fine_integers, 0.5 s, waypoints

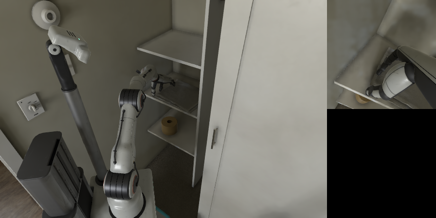R 308 816 886, -3 13 -99, 71 70 7, 100, tips 37 12 178, 29 81 178, 6 186 169, -22 186 157, -45 156 140. Camera 206 -502 1798, 7 77 -64, 99 -13 -4
30751,81562,88559,-11814,-28159,-1679,10020,3677,1205,17785,2943,8127,17831,602,18585,16860,-2215,18605,15656,-4458,15583,14027

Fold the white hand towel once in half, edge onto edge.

30994,81760,87657,-11902,-28163,-1880,10191,3741,978,17791,2997,8187,17818,604,18605,16850,-2206,18601,15661,-4530,15682,13959
